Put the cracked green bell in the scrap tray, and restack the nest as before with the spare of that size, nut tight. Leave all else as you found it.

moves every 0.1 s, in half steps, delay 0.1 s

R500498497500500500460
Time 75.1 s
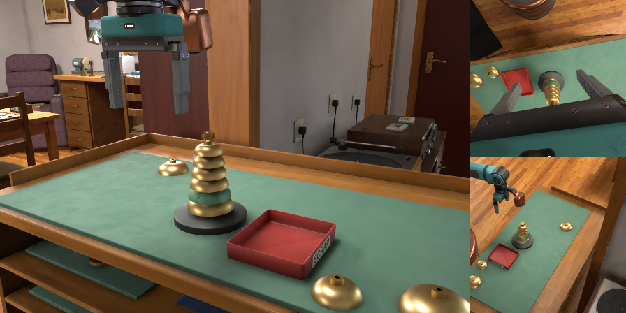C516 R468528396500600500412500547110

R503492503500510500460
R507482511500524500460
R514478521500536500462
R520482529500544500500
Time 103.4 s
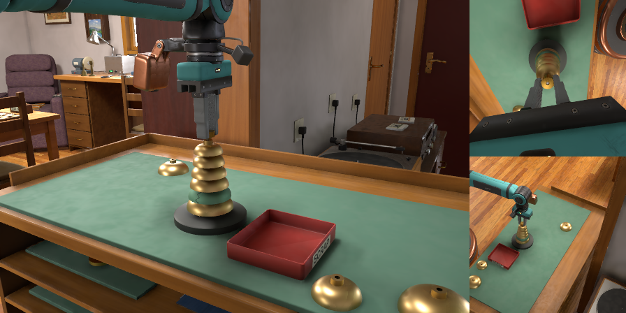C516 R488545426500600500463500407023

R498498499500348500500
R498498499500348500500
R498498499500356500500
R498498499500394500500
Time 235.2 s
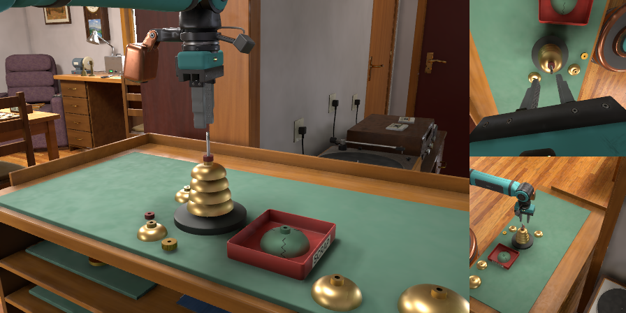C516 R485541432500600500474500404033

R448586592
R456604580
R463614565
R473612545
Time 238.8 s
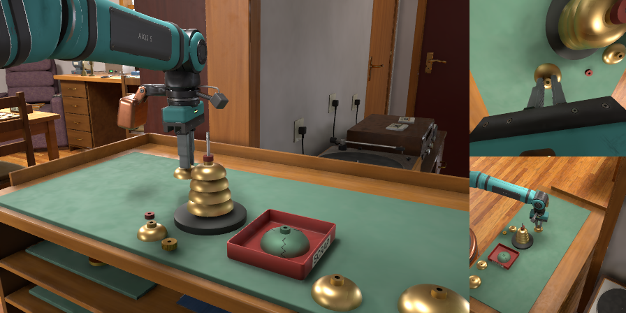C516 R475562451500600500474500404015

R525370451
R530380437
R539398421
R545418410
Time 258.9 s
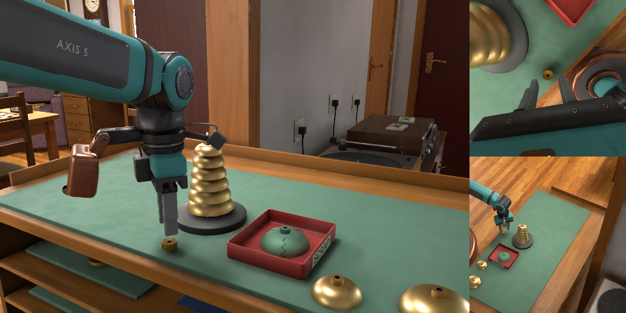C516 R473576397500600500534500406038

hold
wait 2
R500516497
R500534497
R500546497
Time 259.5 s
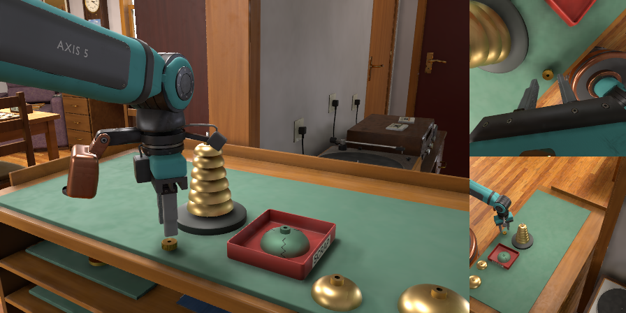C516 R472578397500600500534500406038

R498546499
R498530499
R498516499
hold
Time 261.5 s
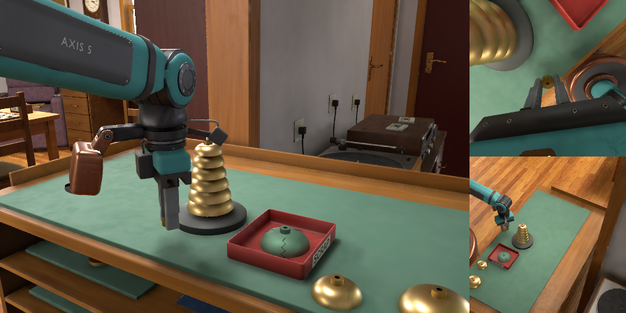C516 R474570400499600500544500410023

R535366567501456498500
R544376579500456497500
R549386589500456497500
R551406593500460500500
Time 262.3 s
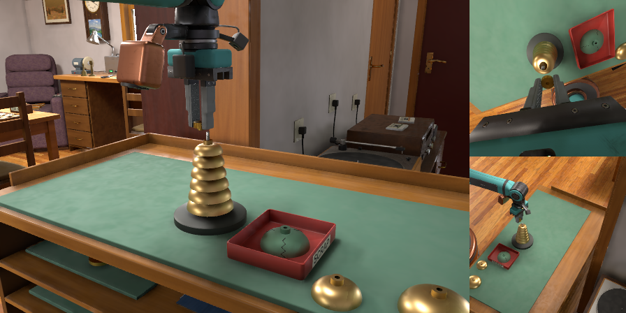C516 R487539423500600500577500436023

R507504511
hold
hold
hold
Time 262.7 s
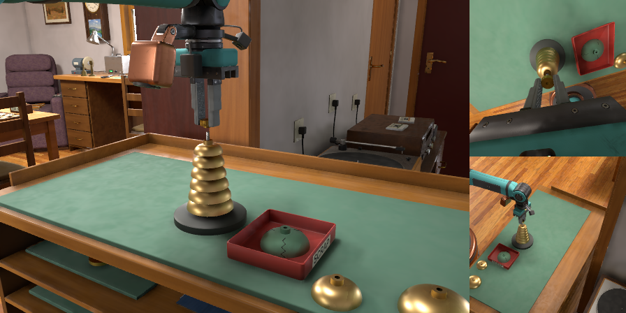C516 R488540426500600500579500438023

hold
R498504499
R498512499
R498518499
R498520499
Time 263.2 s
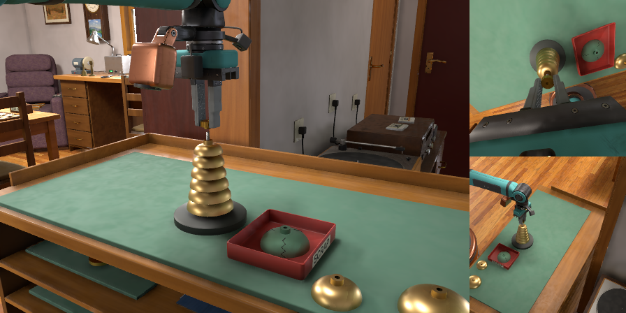C516 R488541426500600500579500438023

R498520499
R498518499
hold
hold
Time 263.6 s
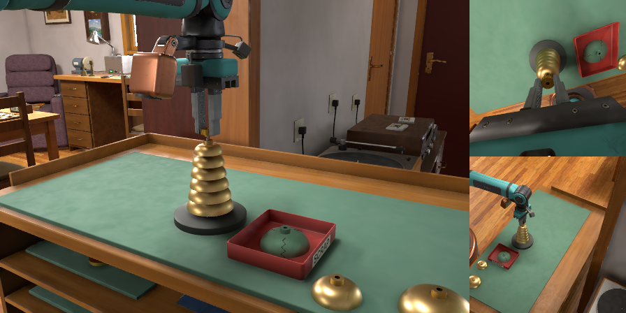C516 R488545426500600500579500438023

hold
R498502499500546500500
R498502499500594500500
R498502499500630500500
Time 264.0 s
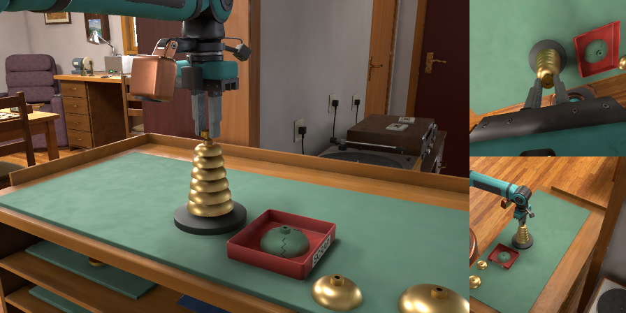C516 R488545426500600500572500430023

R498502499500646500500
R498502499500652500500
R498502499500654500500
R498502499500654500500
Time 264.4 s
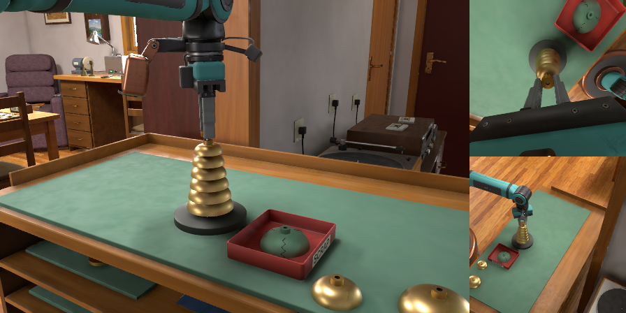C516 R488545426500600500513500401023

R498502499500654500500
R498502499500654500500
R500502500500654500500
R500502500500654500500
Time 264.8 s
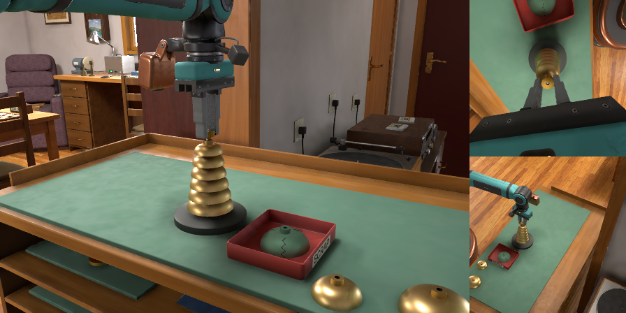C516 R488545426500600500428500431023

R500502500500654500500
R500502500500654500500
R500502500500654500500
R500502500500656500500
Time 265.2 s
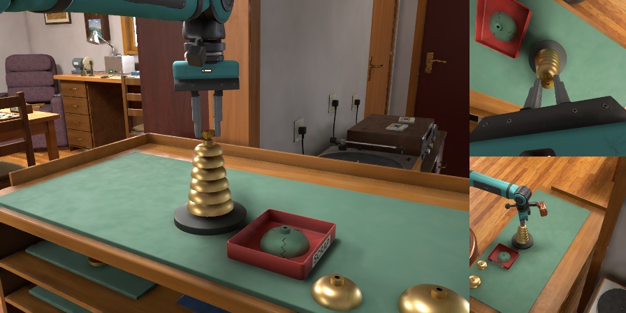C516 R488545426500600500400500507023

R500502500500656500500
R500502500500654500500
R500502500500654500500
R501502498500654500500
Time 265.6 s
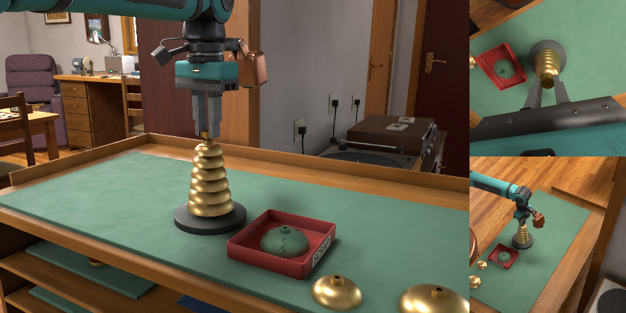C516 R488545426500600500439500579023

R500502497500654500500
R500502497500654500500
R500502497500654500500
R500502497500656500500
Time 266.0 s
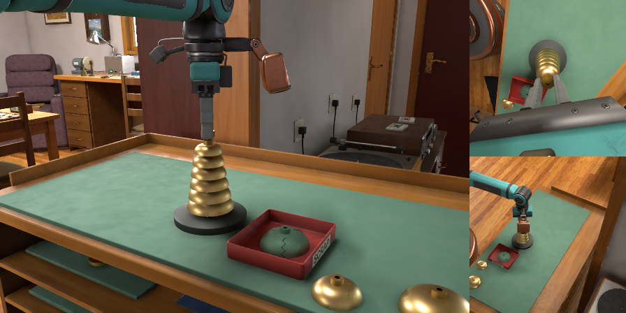C516 R488545426500600500517500599023

R500502497500656500500
R498502499500656500500
R498502499500654500500
R498502499500654500500
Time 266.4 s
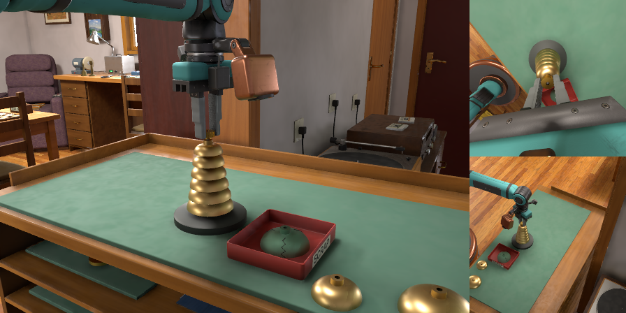C516 R488545426500600500585500553023

R498502499500646500500
R498502499500608500500
R498502499500564500500
hold
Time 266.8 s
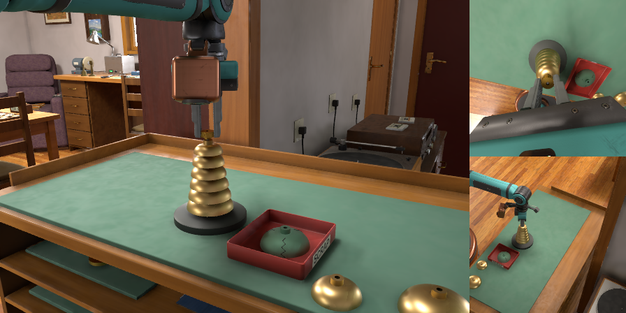C516 R488545426500600500599500485023

hold
hold
hold
R498498499500500500500
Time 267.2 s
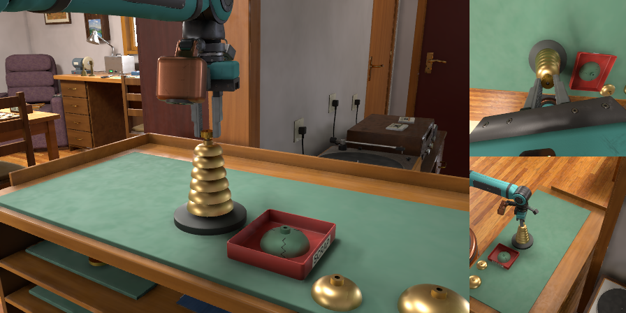C516 R488545426500600500597500477023

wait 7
R498498499500500500510
R498500499500494500500
R500502497500482500500
R500500497500444500500
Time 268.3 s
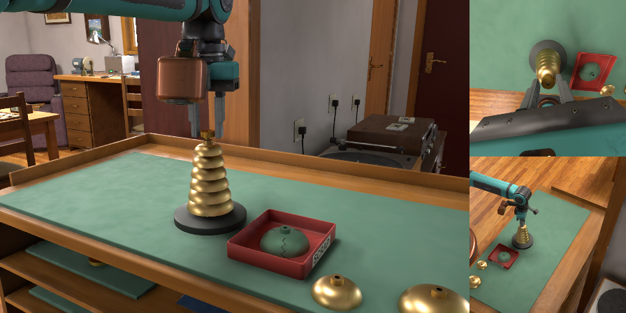C516 R488546426500600500598500480033

R500498497500402500500
R498498499500372500500
R498498499500356500500
R498498499500352500500
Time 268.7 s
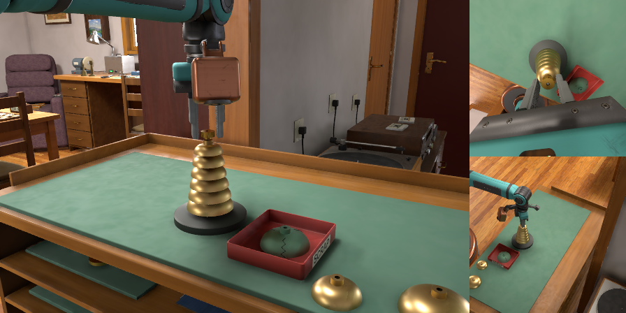C516 R488546426500600500596500529033

R500498497500348500500
R500498497500348500500
R500498497501348498500
R498496499501348498500
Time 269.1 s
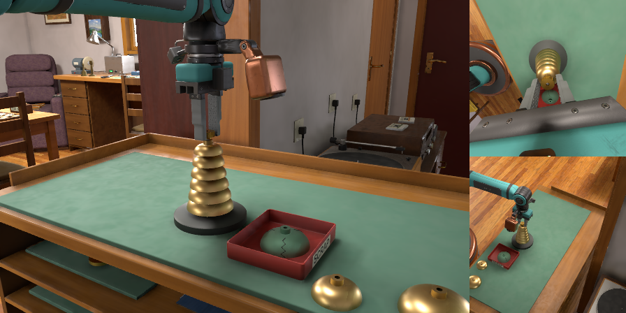C516 R488546426500600500534501594033

R498496499501348498500
R498496499500348500500
R500498497502348501500
R500498497502348501500
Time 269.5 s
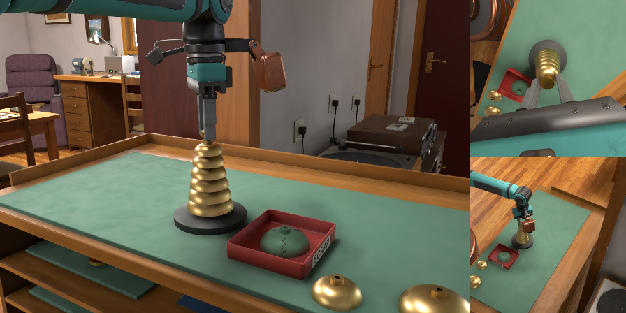C516 R488546426500600500454500589033

R500498497502348501500
R500496497500348500500
R500496500500348500500
R500498500500348500500
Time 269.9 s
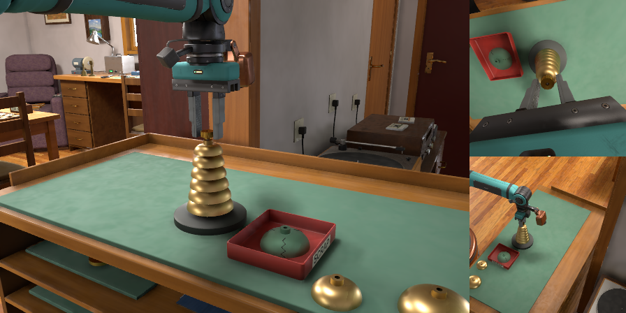C516 R488546426500600500403500526033

R498498499502348501500
R500498497502348501500
R500496497502348501500
R500496497500348500500
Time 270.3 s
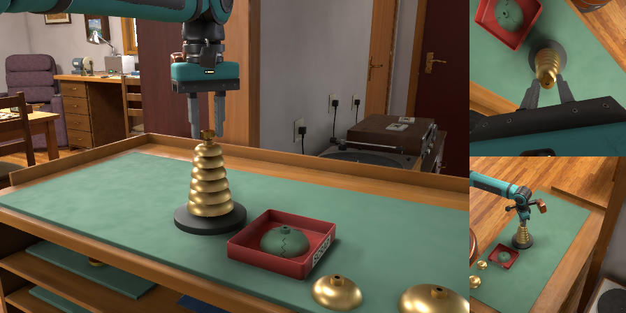C516 R488546426500600500416500446033

R500498497500348500500
R500498497500348500500
R500498497500348500500
R498496499500350500500
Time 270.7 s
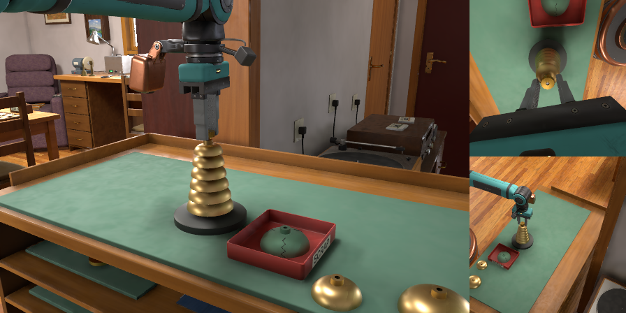C516 R488546426500600500483500401033

R498496499500350500500
R500496500500348500500
R501498498500356500500
R500498497500394500500
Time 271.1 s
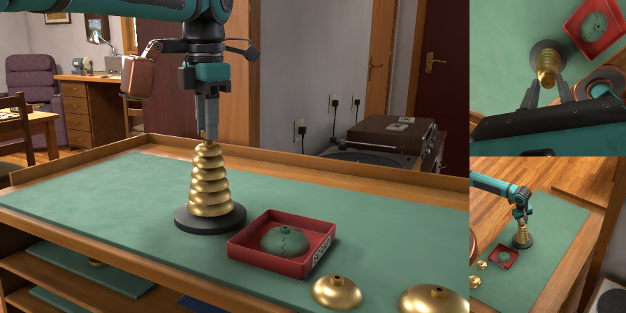C516 R488545426500600501560501420033

R500498497498438499500
hold
hold
R498498499500498500500
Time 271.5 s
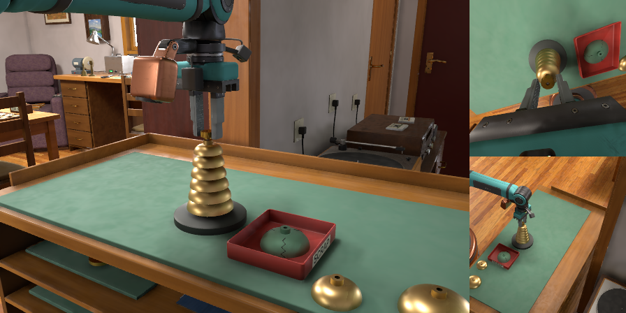C516 R488545426500600500579500439033

hold
R498498499500502500467
R498498499500506500500
R500498497500518500500
R498498499500556500500
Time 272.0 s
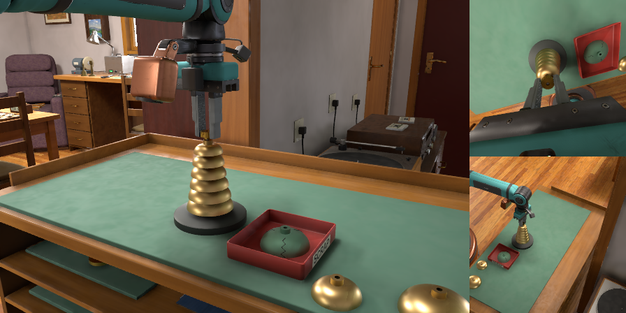C516 R488546426500600500578500438023

R498498499500598500500
R498498499500630500500
R498498499500644500500
R498498499500648500500
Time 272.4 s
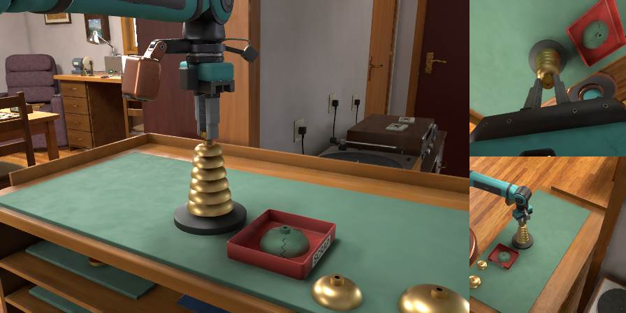C516 R488546426500600500538500408023

R498498499500650500500
R498498499500652500500
R498498499500652500500
R498498499500652500500
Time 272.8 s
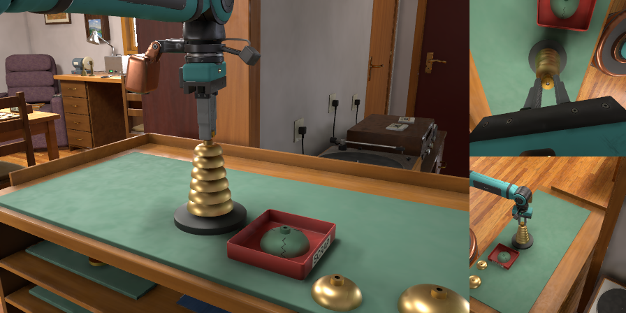C516 R488546426500600500458500409023

R498498499500652500500
R498498499500652500500
R498498499500652500500
R498498499500652500500
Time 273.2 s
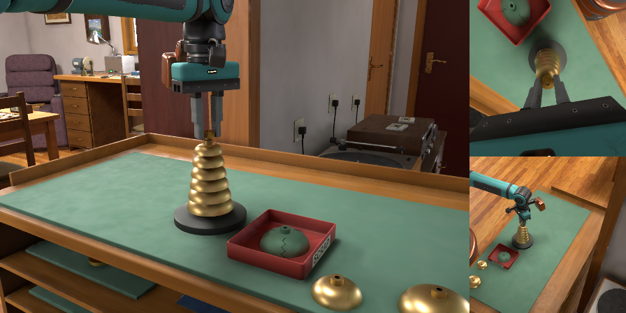C516 R488546426500600500405500469023

R498498499500652500500
R498498499500652500500
R498498499500652500500
R498498499500652500500
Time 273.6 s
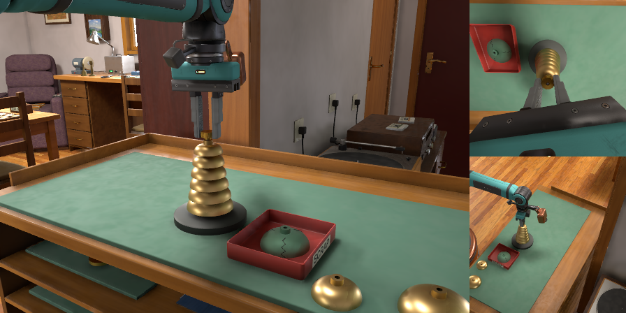C516 R488546426500600500413500550023

R498498499500652500500
R498498499500652500500
R498498499500652500500
R498498499500652500500
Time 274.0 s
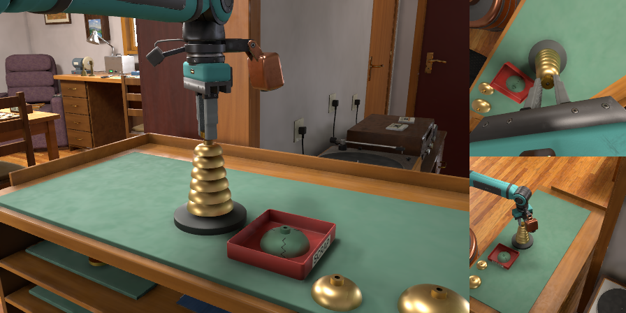C516 R488546426500600500478500598023

R498498499500652500500
R498498499500652500500
R498498499500652500500
R498498499500652500500
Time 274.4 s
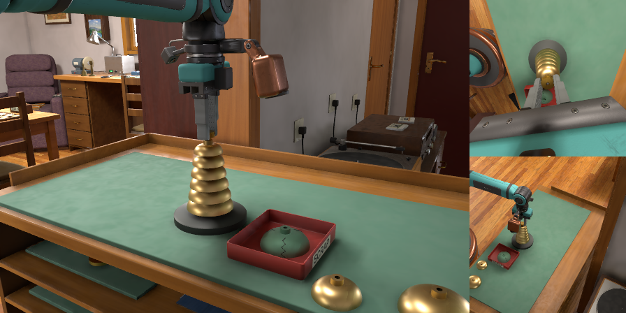C516 R488546426500600500557500582023

R498498499500652500500
R498498499500652500500
R498498499500644500500
R498498499500606500500
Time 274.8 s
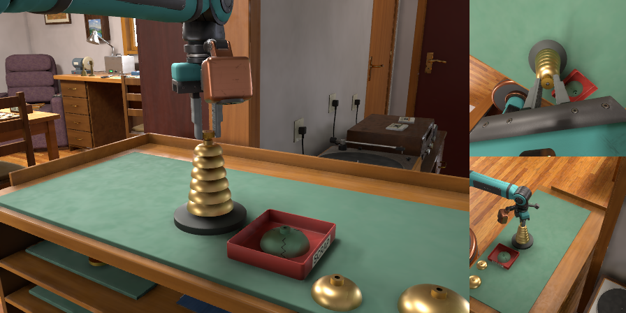C516 R488546426500600500599500513023

R498498499500562500500
hold
hold
hold
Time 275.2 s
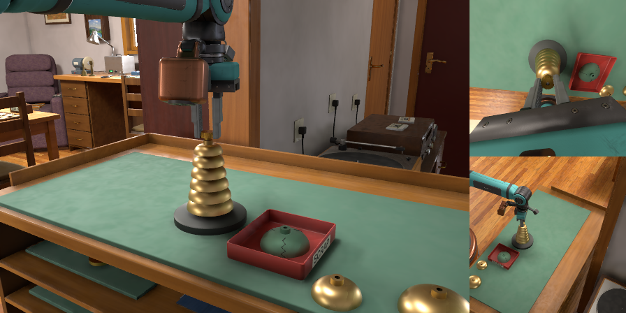C516 R488546426500600500597500478023

hold
R498498499500494500510
R498498499500482500500
R500498497500444500500
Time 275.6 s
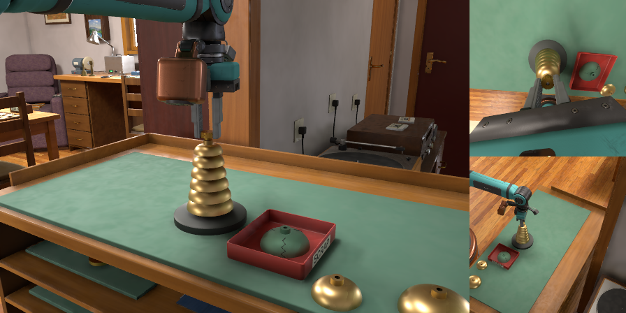C516 R488546426500600500598500478033

R500498497500402500500
R500498497500370500500
R500496497500356500500
R500496497500352500500
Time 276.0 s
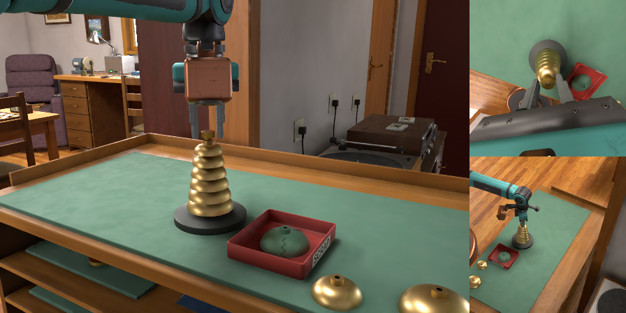C516 R488546426500600500596500529033

R498496499500350500500
R498498499500348500500
R498498499500348500500
R500498497503348500500
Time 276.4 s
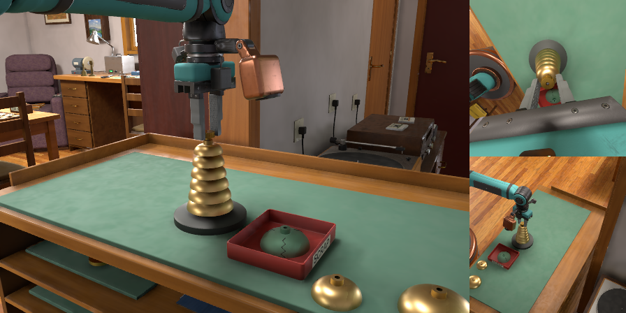C516 R488546426500600500553501585033

R500498497503348500500
R500498497503348500500
R500496497500348500500
R498496499500348500500
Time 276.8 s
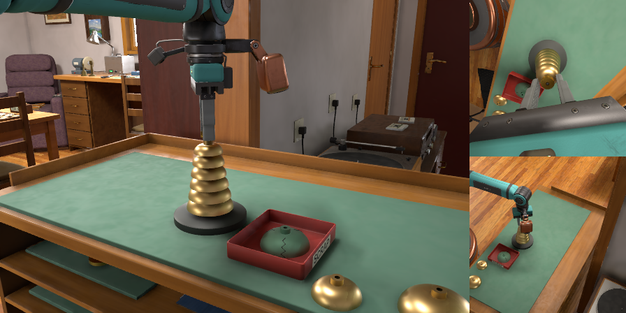C516 R488546426500600500464500593033

R498496499500348500500
R498498499502348501500
R500498497502348501500
R500498497502348501500
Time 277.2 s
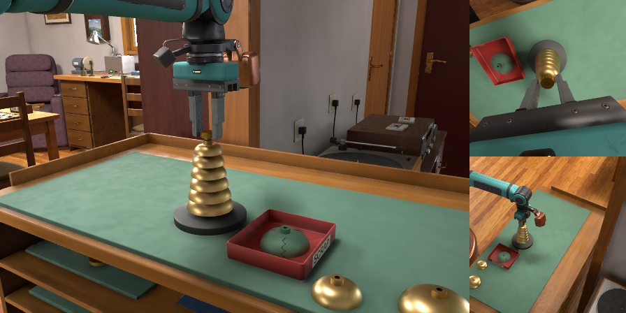C516 R488546426500600500407500536033

R500498497500348500500
R500496497500348500500
R500496497500348500500
R500496497502348501500
